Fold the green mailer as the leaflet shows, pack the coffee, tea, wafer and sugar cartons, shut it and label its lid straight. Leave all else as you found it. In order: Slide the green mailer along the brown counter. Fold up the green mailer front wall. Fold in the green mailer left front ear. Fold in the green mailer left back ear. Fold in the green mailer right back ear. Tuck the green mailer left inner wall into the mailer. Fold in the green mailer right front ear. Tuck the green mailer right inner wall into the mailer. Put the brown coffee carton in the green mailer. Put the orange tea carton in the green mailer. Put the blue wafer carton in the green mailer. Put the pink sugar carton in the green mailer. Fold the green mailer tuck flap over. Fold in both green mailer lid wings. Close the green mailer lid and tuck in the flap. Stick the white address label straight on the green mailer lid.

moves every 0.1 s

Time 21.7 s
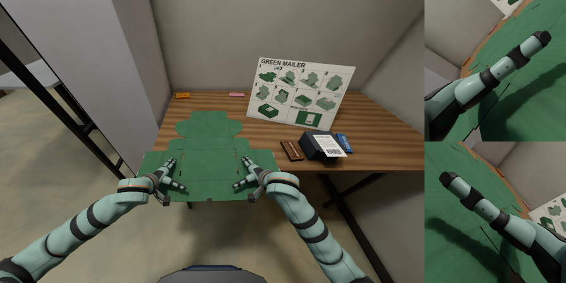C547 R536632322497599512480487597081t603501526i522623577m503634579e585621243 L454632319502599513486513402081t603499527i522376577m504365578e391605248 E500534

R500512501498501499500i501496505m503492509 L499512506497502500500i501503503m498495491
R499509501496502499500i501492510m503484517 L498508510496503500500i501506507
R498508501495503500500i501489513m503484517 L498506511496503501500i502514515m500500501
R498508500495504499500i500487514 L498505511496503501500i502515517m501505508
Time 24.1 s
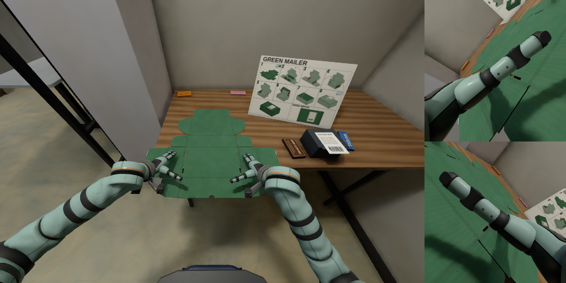C547 R535624320498600510488490599081t603501526i522620581m503629585e577622244 L453624324502599511478511403081t603499527i522379582m503371586e388599254 E500534

hold
hold
hold
hold
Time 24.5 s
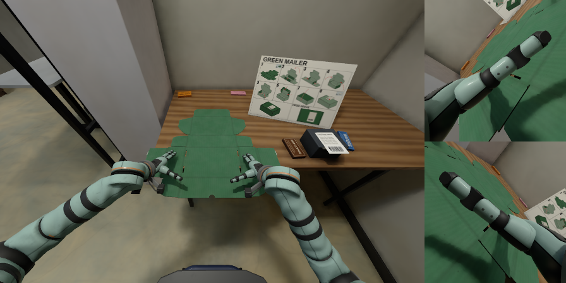C547 R535624320498600510488490599081t603501526i522620581m503629585e577622244 L453624325502599511478511403081t603499527i522379582m503371586e388599254 E500534

R489490501499500500500t495493520i498487513m500473518 L499487504499499500500t495507519i498514513m500527517
R477484504t480486545i496469523m500463519 L497477511498499500500t480513545i496541524m500549520
R465487508498499499500t457484561m500471515e474495528 L494476519496498501500t457511562i496540521m500546515
R457492510496499499500t433491557m500481505e483488537 L492478525495497501500t434501558
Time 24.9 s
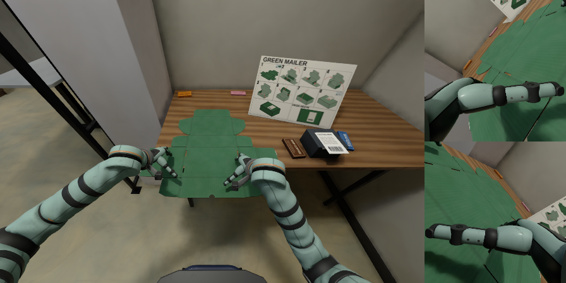C547 R524620323499600507487493599081t577486577i519594602m503596604e569622251 L451616331501600506481506402081t577512578i518417606m503416605e389595260 E500534

R455494510496499500500t427501537e489482542 L493478527495496501500t426493538i499508501m500501500
R454494510497499500500e490478542 L493478526495496501500t450484520i500502501m500499500
R454493510497499500500e488474542 L493478525495497501500t472499504i500499500m500502500
R458493509497499500500t490503501e488473539 L493480523496497501500t490498500i500501500
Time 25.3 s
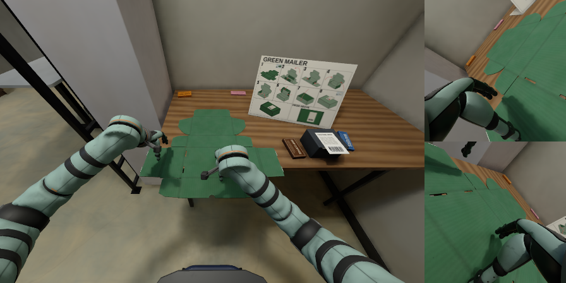C547 R503618328501600501486499599081t515489603i518589604m503590605e563613269 L448607342500600498486498401071t515503605i518421606m503419605e392587271 E500534

R475496505t497501500e493482524 L496487513t496500499i500501499m500504500
R492498501e499493508 Lt498496499
Re502498502 L501497499500500500500t500492501i500504500m500503500
Lt501476500i499515500m500509499
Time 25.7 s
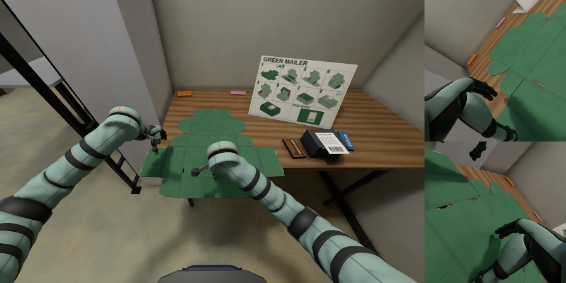C547 R499617329501600501485500599081t513490603i518589604m503590605e561608275 L447605345500600497487497401063t513499605i518423605m503422605e393585274 E500534

Lt500499500i500499500m500499500
L501499499t500505499m500498500
hold
Lm500498500
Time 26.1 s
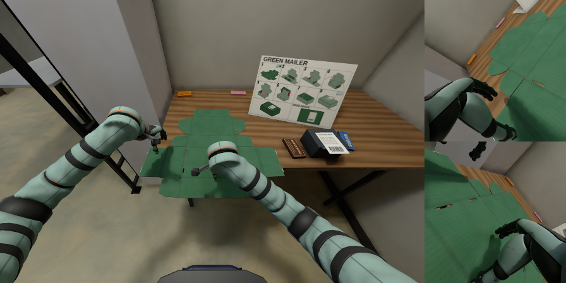C547 R499617328500600501485500599081t513490603i518589604m503590605e561608275 L447605344500600497487497401064t513499605i518422605m503422605e393585274 E500534

R501498498 L502499498
hold
R501498499
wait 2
R501503499 L503487514501498501500
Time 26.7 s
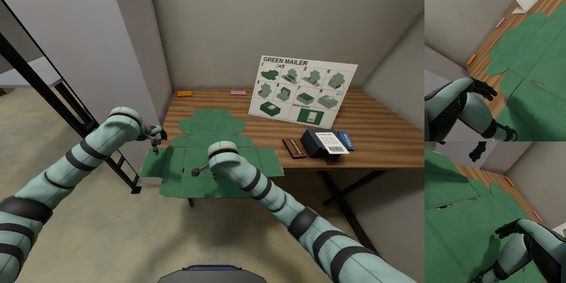C547 R499617328500600501485500599081t513490603i518589604m503590605e561608275 L447606344500600497487497401066t513500604i518421605m503421605e393585274 E500534

R501507499 L505476529502497501500
R501509500 L507472535502497500500
R501509499 L508471536502496499500
R501506498501500500500 L509472536502496500500
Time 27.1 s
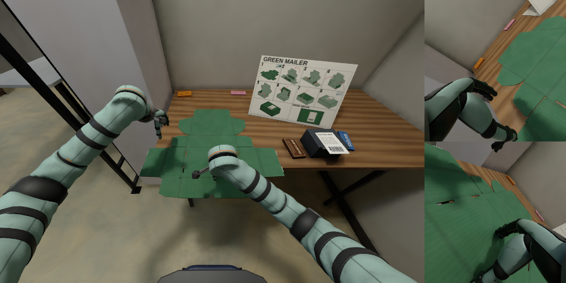C547 R499621328500600501485499599081t513490603i518589604m504590605e563609274 L449595359500600498492498400066t513500604i518421605m503421605e401578284 E500534

R501504498503500500500 L512474538502497500500
R501504498507500501500m500499501 L516477541502497500500
R501503497511500501500 L518479543501496500500
R501503496513500500500 L519480541501496500500
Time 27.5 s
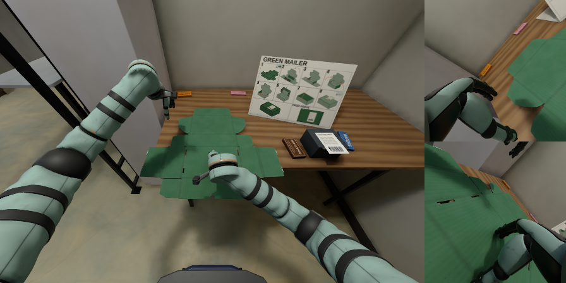C547 R499622328500599512486488598081t513489603i518589604m503590605e566610272 L455586377500600498497498400066t513500604i518421605m503421605e417568296 E500534

R501503496514500500500 L519482538502497501500
R501503497515500500500 L517490531502498501500
R501503497515500500500m500499501e515498498 L513498523
R500503497516500500500t499502500 L510503515
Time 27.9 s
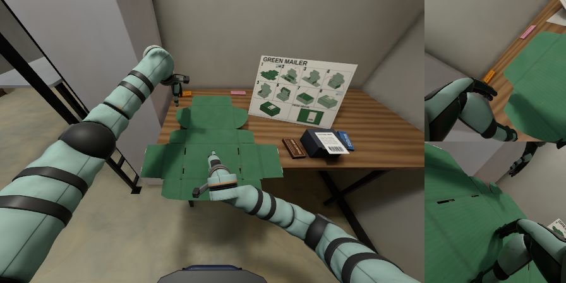C547 R499622328500594534486467593081t513489603i518589604m504590605e571611270 L462582391500600498500498400066t513500604i518421605m503421605e435555302 E500534

R500503497518499500500t499502500 L506504509
R500503497519499500500 L503504504
R500502497518500500500t499502500 L501504500
R500502499510500500500t499503501 L501507490
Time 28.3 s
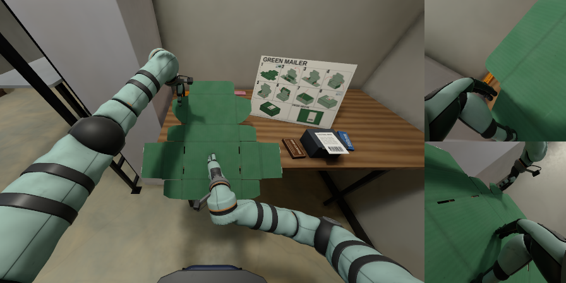C547 R499622327500582557486443581081t513489602i518589604m503590606e575611268 L463585394500600499500499400066t513500604i518421605m503421605e439553302 E500534

R500501500502500500500t500504501m500499500 L500509481
R500500501495500500500t500506502e500497505 L499508482
R500499502489500500500t500506501e498496506 L499506489501500499500
R501499504484500500500 L501505495503500499500
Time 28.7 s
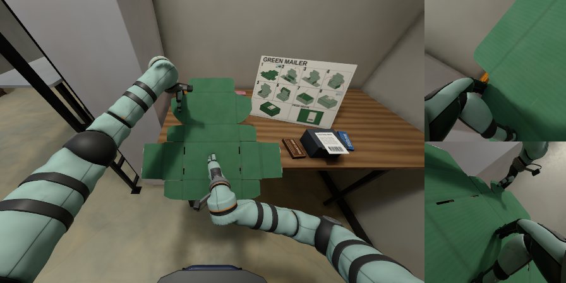C547 R499622327500585553485448584081t512491603i518589604m503590605e575611269 L463588388500600501501501400068t513500604i517419605m503421605e431563300 E500534

R501499505481500500500m500499500 L502505497504500500500i500503501
R501500504480500500500t500503500 L501506497503500500500i501504501
R500501504480500500500e487498507 L501505496503500500500i501505501
R500502505480500500500e486497509 L501506495504500499500i501506501
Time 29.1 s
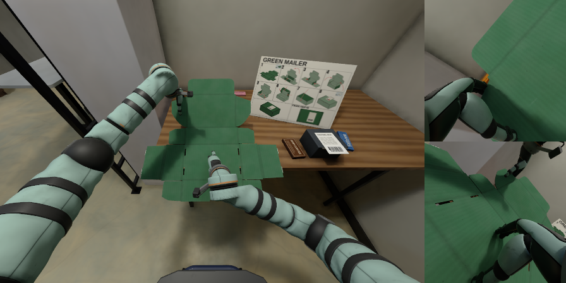C547 R499622328500596527485473595081t512493603i518589604m503590604e570611271 L463591388500600507502507400068t513500604i517418605m503421605e428567299 E500534

R501503505480499500500t501501500e486497508 L501506493504501499500i501506501
R502504504482496499500e490495508 L500504491504501498500i501506501
R503504503485493498500e496493509 L500500490503500497500
R505503503488489498500m501500502 L501494487503500495500
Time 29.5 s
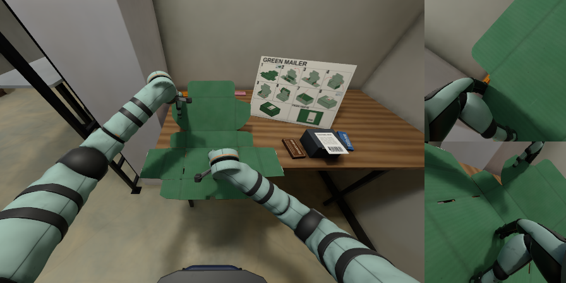C547 R500622329500600502480498598081t516493603i518589604m502589604e565609275 L464592385504599512502512401066t513500604i518422605m503421605e422572297 E500534

R507502503491485498500 L501488485503500494500
R508502503493483498500t499497501 L500486484502500493500
R508503503494482498500t499496500 L499486483501500493500
R507504503496481497500m501502502 L499487482501500493500
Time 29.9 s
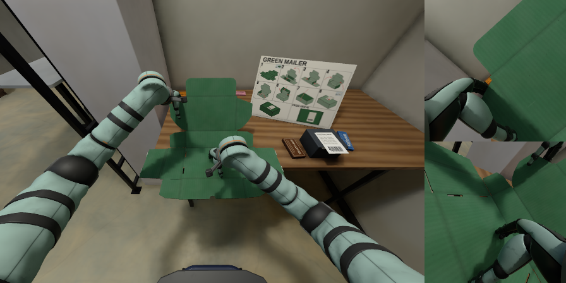C547 R502620330504600495457506590081t513491603i518589604m504588605e570605278 L464587378513598516503516401066t513500604i518423606m503421605e415575293 E500534

R507504502497481497500 L499487481501500493500
R507505502499481497500 L499487480500501492500i499501500
R506506503501481497500m501503501 L499487479500500491500
R506506503502482496500m501504500 L499488477499500491500i499500500
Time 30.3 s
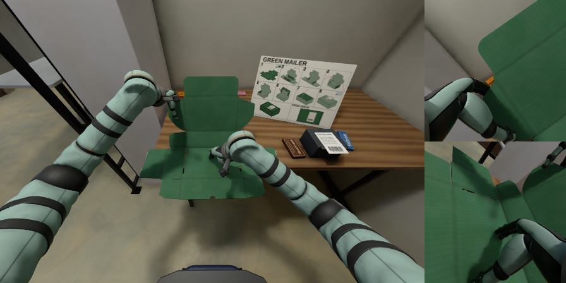C547 R505620332508600500434505575081t513490603i518589604m503587606e576602279 L464582369525595517505517402065t513500604i518424606m503421605e409578289 E500534

R506506503504483496500 L498489475499501491500i500499500
R505506503506484496500m501505500 L499491473498501491500i500499500
R504506502507484495500 L499491472497501490500
R503505502508486494500m500506500 L498492469496502489500
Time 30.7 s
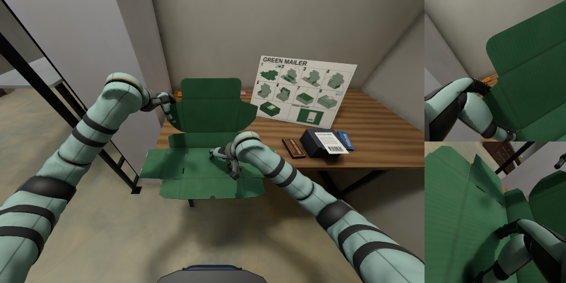C547 R507621334511598514417501556081t513490603i518589604m504588606e580601278 L464578358538591515506514401066t513500604i518422605m503421605e402581284 E500534

R502505502509488493500 L497493466494503488500
R501504501509491493500m500505499 L497496465493504488500
R501503500509493493500 L497498464493504488500
R501502499510496493500m501502499 L497501463493505488500
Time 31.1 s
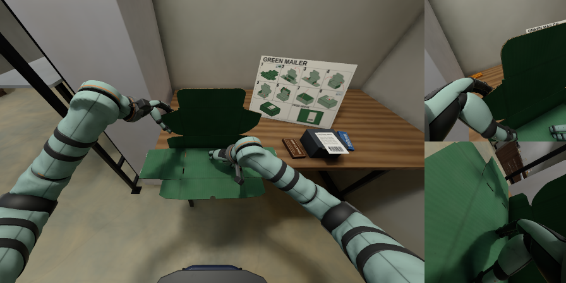C547 R508622335515594531410500544081t513490603i517590604m504593605e582602276 L463576342555584505503504400067t513500604i518421605m503421605e394583276 E500534

R500502499510499493500m500498500 L497504463493505489500
R500502498509501492500m500496500 L497509464493505489500m500501500
R500501498508502492500i501498501 L497513465494505489500m500502500
R499501498508503493500i501497501 L497516466494505490500i500499500e493523468
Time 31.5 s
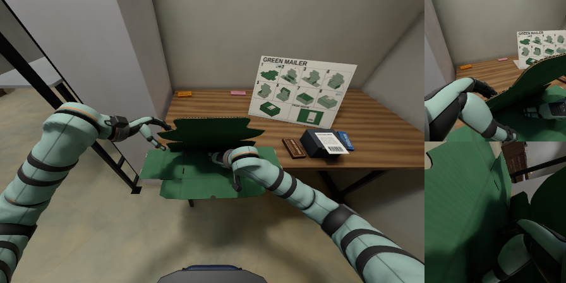C547 R508621335524587544410502544081t513490603i517591603m504591605e582603275 L463580326568573494496495400067t513500604i518422606m504420605e387589263 E500534

R499502498506503494500 L498514472495505492500i500499500
R501502501499499498500i501496501 L501499500499501500500m500503500
R503502504492495501500 L504484529504496509500
R505502505488494502500i503496502 L505480543506494513500e513475542
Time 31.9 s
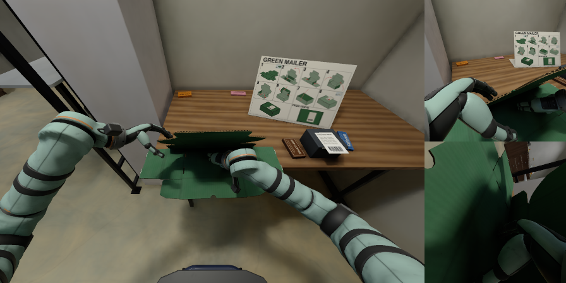C547 R508621335524586545410504543081t513490603i516590603m504590605e582603276 L463580325568573493495495400066t513500604i518421606m504422605e387590264 E500534

R505502505487493503500 L505483547507494514500e519478540
R504502505486493503500 L505488548509494515500e523481536
R503502505486493502500i504494502 L504492548509494516500e525485532
R504502504487492503500i504494502 L503499548508495516500
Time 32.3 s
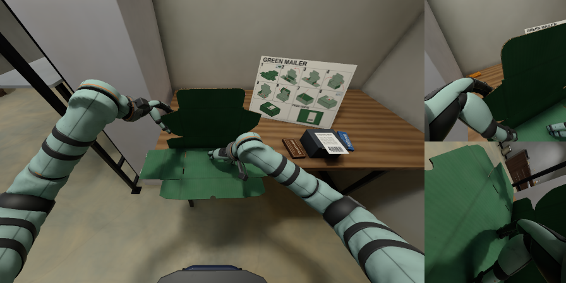C547 R509621337515594530405505532081t513490603i516591603m503590605e583598280 L463576346551586506503505400066t513500604i518421606m504422605e396581279 E500534

R504503505486491504500 L503504548507496517500
R504504505485490504500i504494502 L503506546507497517500m500499500
R503505506485489504500i503494502 L502502541506497515500
R503506505486490503500m501500501 L498483520504498506500
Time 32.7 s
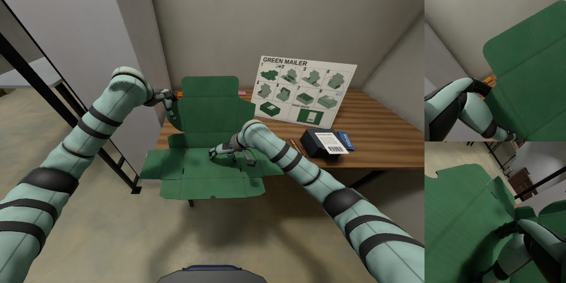C547 R510621339503599512401501517081t513490603i520588604m503590604e583593283 L464578366530594515505514401066t513500604i518421606m504422605e407576289 E500534

R502506504488491502500 L494466500503499498500
R501506502492494500500i500497501 L494473495
Ri499498500m502499502 L497489498
Rt499500500i499499500
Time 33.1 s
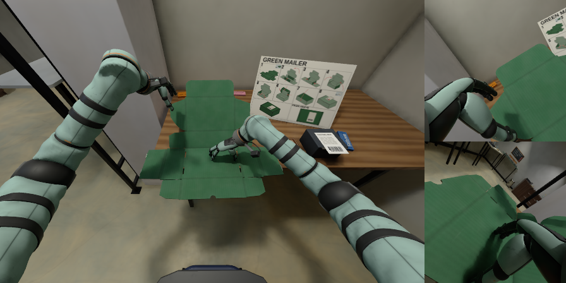C547 R510622340498600501400498508081t514490603i520585605m502590604e581591286 L462569366531593517506516402066t513500604i518421606m504422605e406572290 E500534

Ri498500499
Rm503499502 L500499500
Rt498500500i498502500
Ri499504500 L499499500
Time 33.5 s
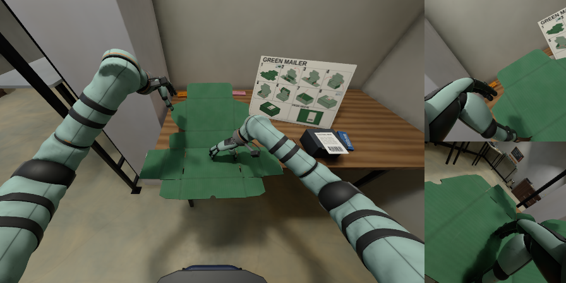C547 R510622340498600501400498508081t513489603i518587605m503590605e581591286 L462569366531593518506516402066t513500604i518421606m504422605e406571290 E500534

L498499501
Rt498500499
hold
Rt499501499m503498502
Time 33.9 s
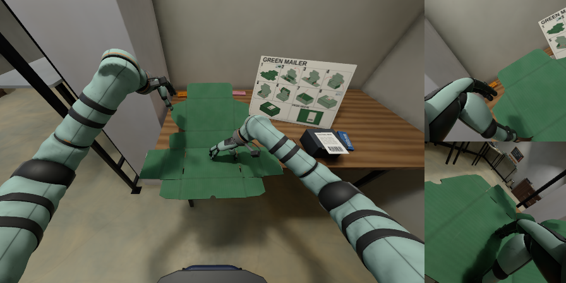C547 R510622340498600501400498509081t512489602i518588605m503590605e581591286 L461569367531593518506516402066t513500604i518421606m504422605e405571290 E500534

Rt500502500
Rt501501501
R499506498499499497500t501499501
hold
hold
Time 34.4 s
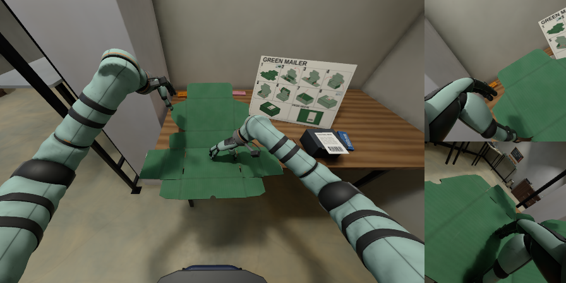C547 R510622340497600501400497508081t512490603i518588605m503589605e581591286 L461569367531593518506516402066t513500604i518421606m504422605e406571290 E500534

R500506497 L500513483502499501500t500501500i500499500m500498500
L500528467503498503500t500506500i500494500m500493500
L500533461504498503500t500510499i500490499m500489500
L500533461504498503500
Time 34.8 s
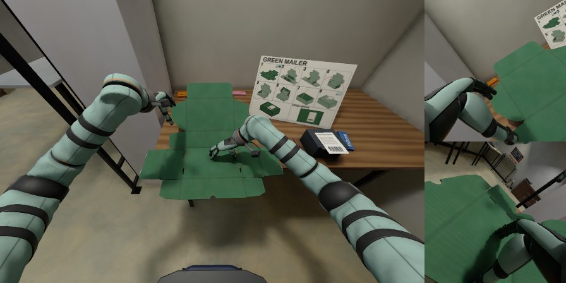C547 R510621340497600501400497508081t512490603i518588605m503590606e581591286 L462579356528593523508521403078t513506604i518415605m504416605e400580283 E500534

L501533461503498504500
L502533461504498504500
Rt501499499 L503532460505498505500
L505530459506498505500
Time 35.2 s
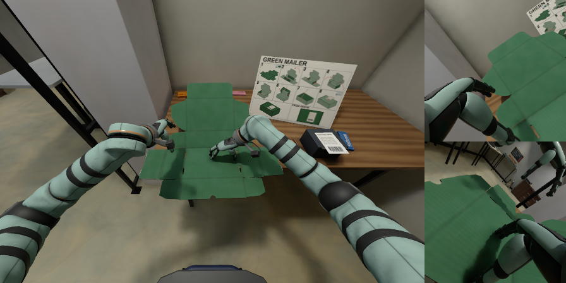C547 R510621340497600501400497509081t512490603i518588605m503590606e581591286 L462593339521593530509529405081t513510603i518411604m504411605e395591272 E500534

Rt501500500 L508527459508497506500
Rt501501500 L511525458509496507500
Rt500500501m504499501 L514522458511496507500
L517519458513496508500
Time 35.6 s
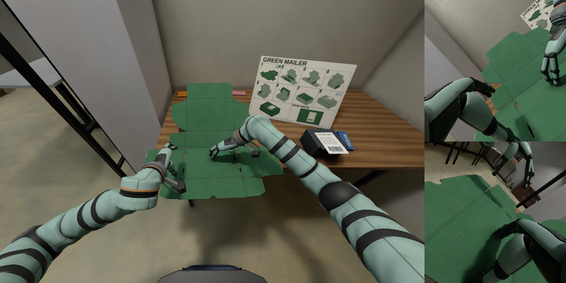C547 R510622340497600501400497509081t513490603i518588605m503590606e581591286 L466604322510589544511543411081t513510603i518411604m504411605e398604261 E500534

L519517456514496509500e520527479
L520517457514496509500e520523481
L518518463514496508500e518518484
Rm504498500 L514521472514497507500
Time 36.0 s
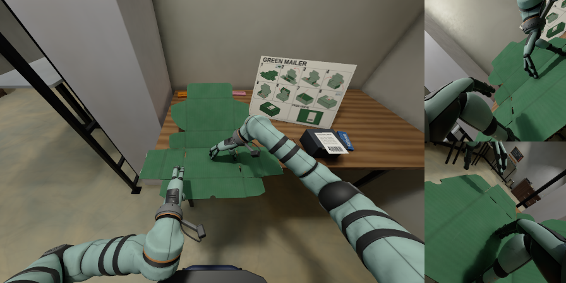C547 R510622340498600501400497509081t513490603i518588605m503590605e581591286 L474612304496578563509563423081t513510603i518411604m504411605e407614252 E500534

L508526486512498504500
L503528497510498502500
Rt500500499 L501518501506499501500
Rt500501500m504498502 L500506501
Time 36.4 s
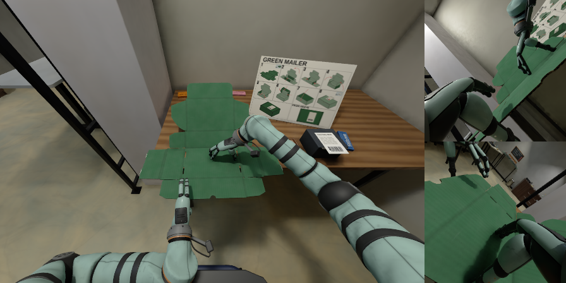C547 R510622340498600501400498509081t513489603i518588605m504590604e581591286 L476622301491567574508575434081t513510603i518411604m504411605e408616249 E500534

hold
Rt500502500
hold
Rt500503501 L499499505501500500500
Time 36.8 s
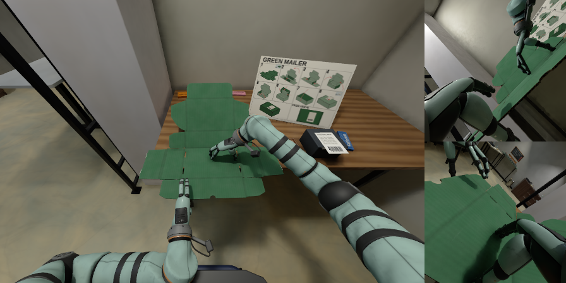C547 R510622340498600501400498509081t513490603i518588605m504591605e580591286 L476622302491567574508574434081t513510603i518411604m504411605e407616249 E500534

Rm503497502 L499499516502500500500e500495514
Rt501504501 L499495519502500500500e500493516
Rt501505501m503496502 L499487513e501495511
L499481506499500500500e501497507
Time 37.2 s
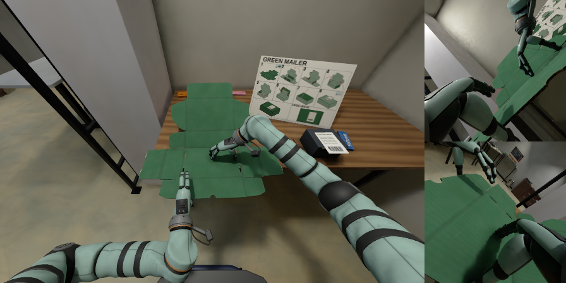C547 R510621340498600501400498509081t513491603i518588605m504591605e581591286 L476620308491565575508576435081t513512603i518411604m504411605e407614253 E500534

Rt501505501 L499477503497500500500e502498507
L499476506495500500500t500497501e504497508
Rt501503500 L499476511494501499500
Rt500502500 L500478515492501499500t500495502
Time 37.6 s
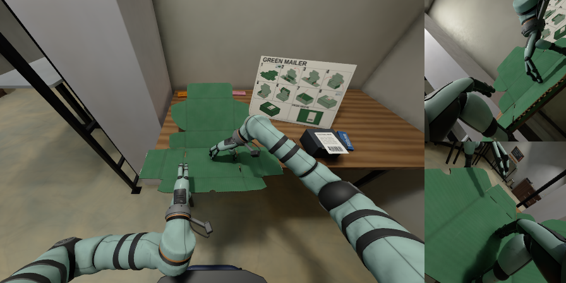C547 R510622340498600501400498509081t513493603i518588605m503591605e580591286 L476611311492570571508571430081t513514602i518411604m504411605e408613257 E500534

Rm503495502 L500481517491502499500t500494502
L499484519490503499500t501493502
L499487522489503499500t501493503e505493516
L500490523488503499500t501493502e505491518
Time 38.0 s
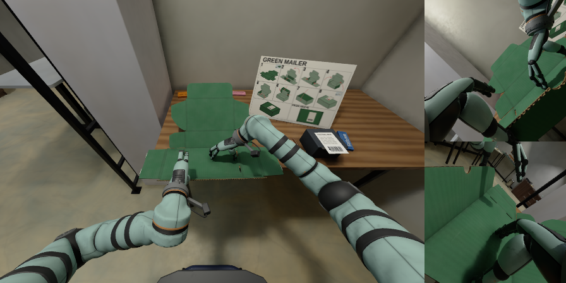C547 R510621340498600501400498509081t513493603i518588605m503590605e581591286 L476604319495580559506559420081t513512603i518411604m504411605e411611262 E500534

L500493524488503499500t500494502e504490517
Rm503495501 L500497525488503499500e503490516
L500501524488503499500t500494502e502489515
L500505523489503499500
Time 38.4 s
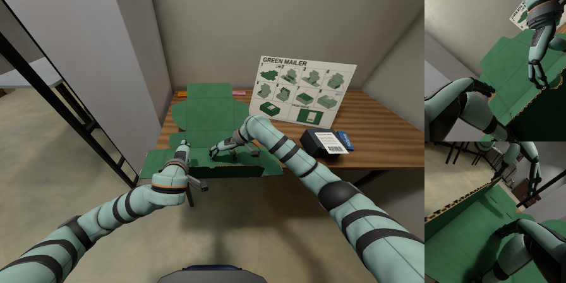C547 R510622340498600501400498509081t513492603i518588605m503590605e580591286 L476604329499590543503543410081t512512603i518411604m504411605e413607269 E500534

R500506498 L500508523489503500500
Rm503494502 L499511522490503500500
L500513521491503500500t501493502
L501508509492504500500
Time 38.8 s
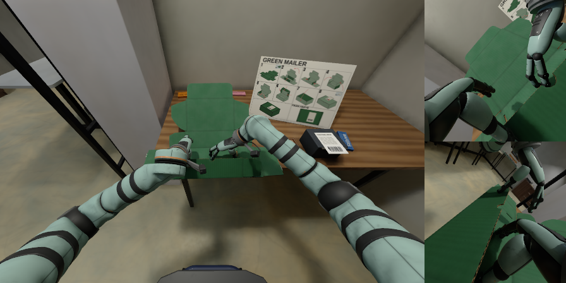C547 R510622340498600501400498509081t513492603i518588605m503590605e580591286 L476609338500596528498528404081t513512603i518411604m504411605e413602274 E500534

L501496491493505500500t501492502e499496504
L502491478493505501500e500500501
L503495472493505501500e502505497
L503502471495504501500e501508492
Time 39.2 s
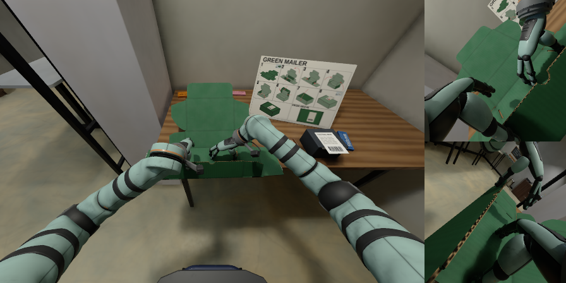C547 R510621340498600501400498509081t514492603i518588605m504590605e581591286 L477607330502598517491518402081t513507604i518411604m504411605e413602274 E500534

L503509471496504501500t500498501
L502509478t500500501
Rm503493502 L500505489499501500500t500502500
Lt500502499
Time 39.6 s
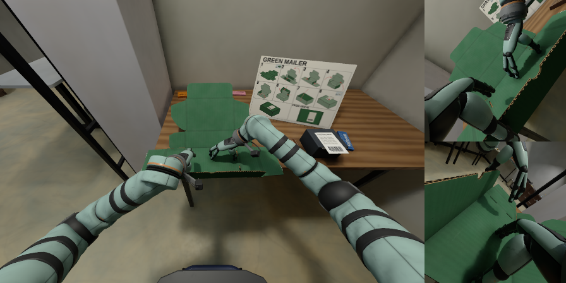C547 R510622340498600501400498509081t514492603i518588605m504590605e581591286 L478610321502599514487514402081t513506605i518411604m504411605e413606270 E500534

Rt499503501 Lt500503499
Lt499503499
Lt499503499
Rt499502500
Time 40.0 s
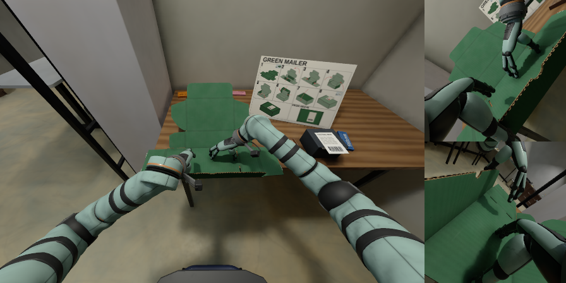C547 R510621340498600501400498509081t514492603i518588605m504590605e581591286 L478610321502599514487514402081t513509604i518411604m504411605e413606270 E500534

Lt500502500
Lt500501500
hold
Rt499503500 L485503499498500496500
